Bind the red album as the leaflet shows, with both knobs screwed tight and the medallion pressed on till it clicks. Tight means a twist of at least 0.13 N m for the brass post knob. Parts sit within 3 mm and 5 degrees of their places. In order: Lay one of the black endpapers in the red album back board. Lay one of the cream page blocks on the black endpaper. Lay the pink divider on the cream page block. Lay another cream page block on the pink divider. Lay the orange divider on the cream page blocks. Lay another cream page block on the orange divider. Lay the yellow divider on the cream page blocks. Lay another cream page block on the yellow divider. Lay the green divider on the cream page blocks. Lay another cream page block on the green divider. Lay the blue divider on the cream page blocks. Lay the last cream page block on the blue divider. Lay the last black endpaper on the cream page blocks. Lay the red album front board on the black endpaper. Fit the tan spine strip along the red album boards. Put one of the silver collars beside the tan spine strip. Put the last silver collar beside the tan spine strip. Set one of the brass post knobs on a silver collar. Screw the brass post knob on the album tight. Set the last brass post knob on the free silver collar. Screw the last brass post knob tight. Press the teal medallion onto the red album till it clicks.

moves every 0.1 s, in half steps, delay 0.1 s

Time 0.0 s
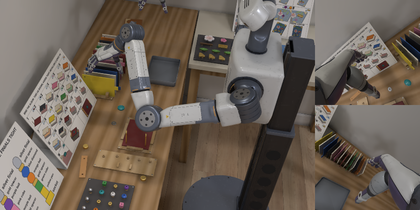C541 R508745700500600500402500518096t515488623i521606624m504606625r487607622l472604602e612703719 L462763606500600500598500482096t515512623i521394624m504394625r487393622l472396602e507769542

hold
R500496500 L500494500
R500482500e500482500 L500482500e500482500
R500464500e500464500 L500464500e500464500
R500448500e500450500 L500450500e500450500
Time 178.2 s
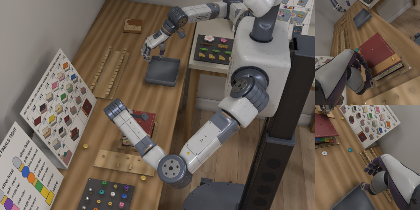C541 R511785658500600500406500466031t515524624i521570626m504570625r488570621l473572609e602746713 L484808565500600500482500402007t518469607i518438609m506455563r490457556l478459551e526766479

L500508500
L500506500
hold
hold
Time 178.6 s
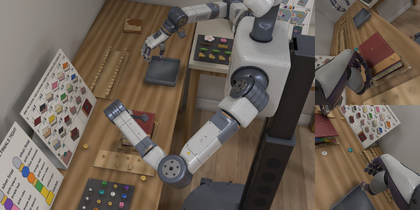C541 R511785658500600500406500466031t515524624i521570626m504570625r488570621l473572609e602746713 L484809565500600500482500402007t518469607i518438609m506455563r490457556l478459551e527766479

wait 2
Rt500496501i499505501m500496498r500499500
Rt500485502i498517502m501483486r500489495l501495499
Rt500473501i496528500m501477470r501474477l504479490 Lt499494497i502510494
Rt500470498i495528497m502481460r502471456l507466469
Rt500478496i496519496m501491466r500483453l505473458
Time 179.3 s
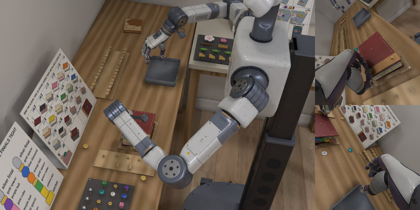C541 R511785658500600500406500466045t515510627i519586628m505553610r490557614l474565607e602746713 L484809565500600500482500402007t518469607i518438609m506455563r490457556l478459551e527767479

Rm501497483r501496470l502490464
Rm500498493l500500480
Rm500500496r501501497
Rr500500498
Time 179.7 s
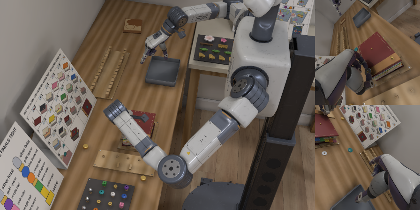C541 R511785658500600500406500466071t515488623i515605624m506543578r490540568l479539563e602746713 L484809565500600500482500402008t518470607i518439608m506455563r490457556l478459551e527767479

Rl500500499
hold
Lt500496498i501506497
Lt500499500i500501500
R501500490t501515502i500485501 Lt500502500i500498500
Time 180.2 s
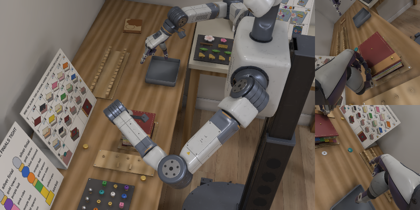C541 R511785658500600500406500466072t515488623i515605624m506544575r490540566l478539560e602746713 L484809565500600500482500402008t518470607i518439608m506455563r490457556l478459551e527767479

R500498472t501518498i500483498 L500502500t500505502i500496500
R501502442500502500500t500517495i500485495 L500506500t500502500i500498500
R502514408500506500500t500512488i501486483 L500508500t500505500i499494500m500501505r500502504l500500503
R502532382500510500500t501511485i501488485 L500502498t499504499i499494499m500500506r500501503l500501503
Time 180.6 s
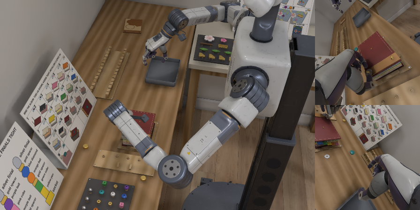C541 R511786651500600500406500467044t515507620i515586621m506544575r490540566l478539560e599750711 L484810565500600500482500402012t518473608i518436608m506455563r490457556l478459551e527767479

R501550372500514500500t501512488i501490489 L499484494m500500506r500502507l501502506
R501562374500516500500t500507495i499501500 L500464482t500502499m500500506r500501504l500501503
R503570376500514500500t500510496i501493497m500500498r500500498l501500498 L499446464502498500500t500500499m500501505r500500504
R503574392500512502500t500504499i500495499m500499500r501500500l501500500 L501442442502492500500m500501504r500500502l500500502
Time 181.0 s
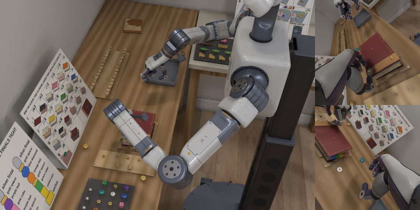C541 R511796627501600499403500476026t516519607i516576609m506544575r490540566l478539560e585769698 L484806563500600500482500402019t517477607i517430607m506456571r490459562l478460556e527766478

R503580420502510502500i501496499r500500501 L501446424500478500500r500500502
R502588452502508500500i500499501m500500501r500500501 L500458410500464500500r500500502
R502592478t500502500i501495499m500500499r500500499l500500499 L500466402500450500500r500500502l501500502
R503584492500502500500t501511497i502486495m500500497r500500497l500500497 L501472398500442500500r500501501
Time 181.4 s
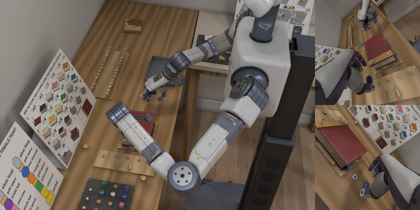C541 R512811612500600500402500482019t516523606i517571607m506543574r490540566l479539560e581783684 L484796548500600500499500400018t517476606i517430607m506457574r490459565l478460558e533759466

R502566498t501500500i500501500m501500500r500501500l500500499 L501474396500438500500r500501501
R500540498t500497501i499505502m500500501r500500501l500500501 L501476398500438500500
R500518500 L499476396500438500500
L499476398500438500500
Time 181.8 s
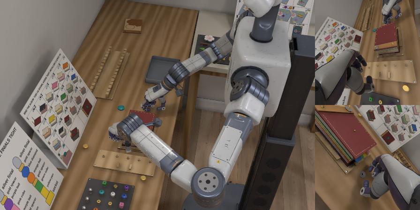C541 R512823612500600500402500483017t517525606i517569607m506543574r490540566l479539559e586786682 L484791528500600500540500408018t517476606i517430607m506457574r490460566l479460559e548748449

L499474400500440500500
L500478412498448500500
L500484434498460500500
L499490460500476500500
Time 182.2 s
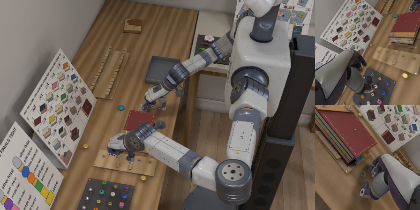C541 R512823612500600500402500483019t517523606i517570608m506543574r490540566l479539560e586786682 L484786509500600500571500430018t517476606i517430607m506457574r490460566l479460559e561728439

L500496482
hold
hold
hold
R490508495
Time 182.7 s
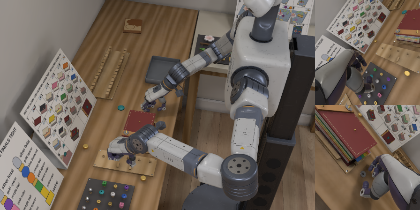C541 R512823612500600500401500483019t517523606i517570608m506543574r490540566l479539560e586786682 L484785505500600500576500435018t517476606i517430607m506457574r490460566l479460559e564721438

R481516490500502502500
R483524490
R491526493
R498526498
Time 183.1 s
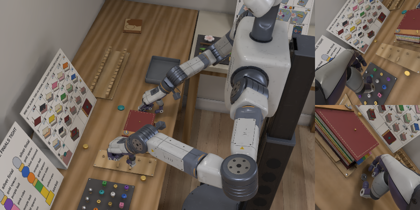C541 R509826611500600500401500484019t517523606i517570608m506543574r490540566l479539560e585788680 L484785505500600500576500435018t517476606i517430607m506457574r490460566l479460559e564721438

R500520500
R500512500
hold
R500502500
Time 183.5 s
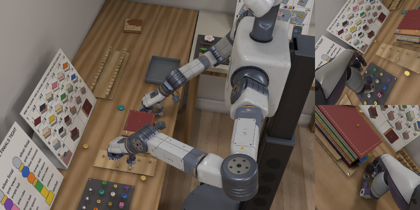C541 R509830610499600500401499484019t516523606i517570607m506543574r490540566l479539560e586789679 L484785505499600500576500435018t517476606i517430607m506457574r490460566l479460559e564721438

Rt501505500i501496501
hold
Ri501495500
Rt500502500i500495500
Rt500502500i500495500
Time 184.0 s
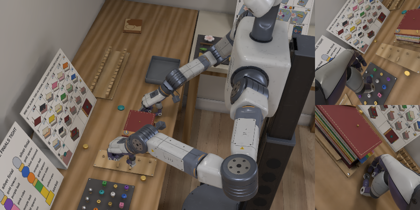C541 R509830610499600500401499484012t517528606i518566608m506543574r490540566l479539560e586789679 L484785505500600500576500435018t517476606i517430607m506457574r490460566l479460559e564722438

Ri500495500
Rt500503500i500495500
Rt500499500i500499500
R500500500t500502499i500498499m500500499r500500499l500500499
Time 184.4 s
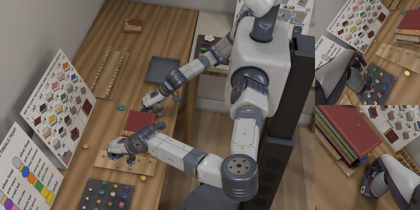C541 R509829610499600500401499484008t517529607i518561608m506543574r490540566l479539560e586789679 L484785505499600500576500435018t517476606i517430607m506457574r490460566l479460559e564722438

R500496500t501503498i501497498m500500497r500500497l500500498
R500484500500498500500t501504498i501496498l501500497e491490509
R500466500500496500500t501504499m500500497r500500497
R498438498500488500500t500504499i501495499m500500497r500500497l501501498
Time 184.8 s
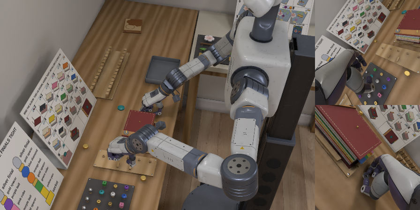C541 R509828610499600500401499483007t518530606i518561607m506543571r490540563l479539557e586788679 L484785505499600500576500435018t517476606i517430607m506457574r490460566l479460559e564721438

R498404496498480500500t500505498i501494498m500500497l500501498
R495390486500470500500t500506497i501493497m500500497r500501497l500500498
R495402467500460500500t500507497i501492497m500500497l500500498
R491434441500452498500
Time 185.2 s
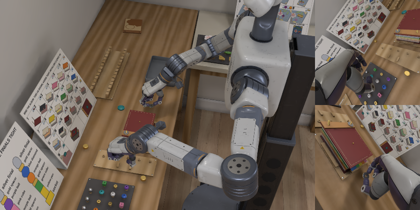C541 R509810608499600500405499468007t518531607i518561608m506543567r490540560l479540555e579783683 L484785506499600500576500435018t517476606i517430607m506457574r490460566l479460559e564721438

R487468419500444498500t500508496i501491496m500501497r499501498l500501498
R482492404500440500500
R481500398498438500500
R483500396498438500500i502491495m500501498r500501498l500501498
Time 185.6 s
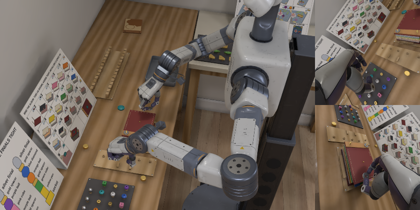C541 R506804593500600500424500435007t518531607i518561609m506544564r490541558l478541553e566780678 L484785505500600500576500435018t517476606i517430607m506457574r490460566l479460559e564721438

R483500396498438500500
R483502396500438500500
R482502400500440500500
R485504416498446500500
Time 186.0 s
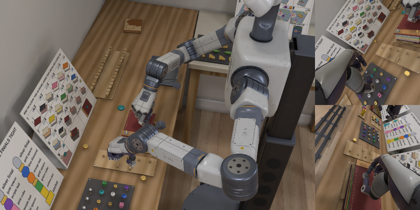C541 R502804572500600500457500410007t518531607i518561609m506545563r490542556l478542551e551777666 L484785505500600500576500435018t517476606i517430607m506457574r490460566l479460559e564721438

R489508439498458500500
R495510465498472500500
hold
hold
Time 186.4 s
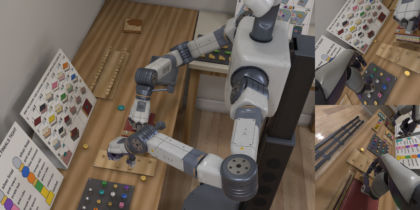C541 R501806561501600500482500402007t518531607i518561609m506545563r490542556l478542551e543774655 L484785505500600500576500435018t517476606i517430607m506457574r490460566l479460559e564721438

hold
hold
R502504498
R506506499
R510508497502500502500
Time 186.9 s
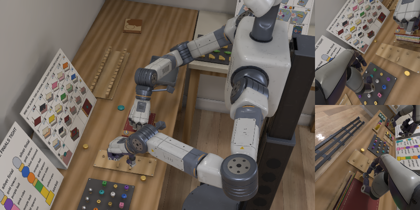C541 R501806561500600499482500402007t518531607i518561609m506545563r490542556l478542551e543774655 L484785505500600500576500435018t517476606i517430607m506457574r490460566l479460559e564721438

R510508499
R508508499
R502508500
R500508500
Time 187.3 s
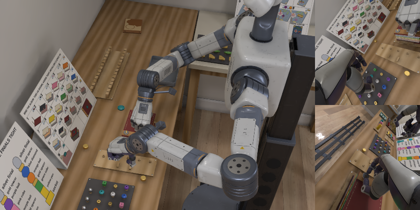C541 R503807561500600500482500402007t518531607i518561609m506545563r490542556l478542551e544775655 L484785505500600500576500435018t517476606i517430607m506457574r490460566l479460559e564721438

R500508500
hold
R500502500
hold
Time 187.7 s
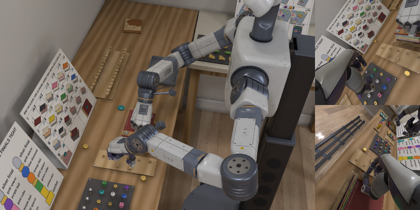C541 R503809561499600500482500402007t518531607i518561609m506545563r490542556l478542551e544775655 L484785505500600500576500435018t517476606i517430607m506457574r490460566l479460559e564721438

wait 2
Lt500501501i500499502m500500501
Lt501506509i500492511m499499512
Lt502518516i502479517m498487533
Lt499528516i506470514m499456547
Lt498527508m501443537
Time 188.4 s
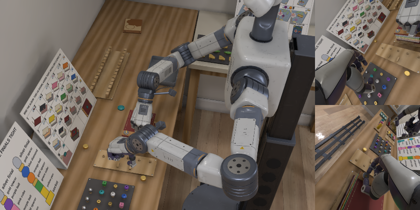C541 R503809561500600500482500402007t518531607i518561609m506545563r490542556l478542551e544775655 L484785505500600500576500435030t518483615i517420619m505456588r490460566l479460559e564721438

Lt499518501i505487499m502450517
Lt498508499m502479502
Lt499504499m500491499
Li501496499
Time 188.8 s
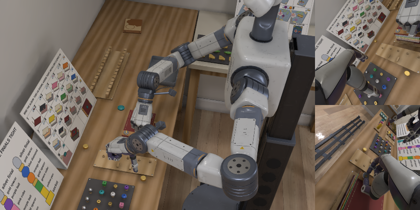C541 R503809561500600500482500402007t518531607i518561609m506545563r490542556l478542551e544775655 L484785505500600500576500435096t516511624i523398625m506397626r490460566l479460559e564721438

hold
Rt500504498i501495497
Rt499500500i500499500
Rt500498500i500502500
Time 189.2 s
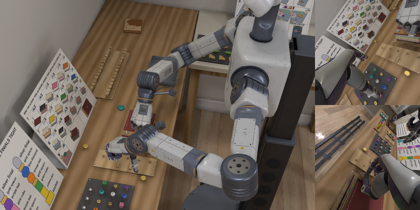C541 R502809561500600500482500402007t518531607i518561609m506545563r490542556l478542551e544775655 L484785505500600500576500435096t515512623i524395625m506394625r490460566l479460559e564721438

hold
Ri500503500m500500501
Rt500501500m500499505r500498503l500499501
R500502500t500497499i499505499m500499506r500498506l501498505
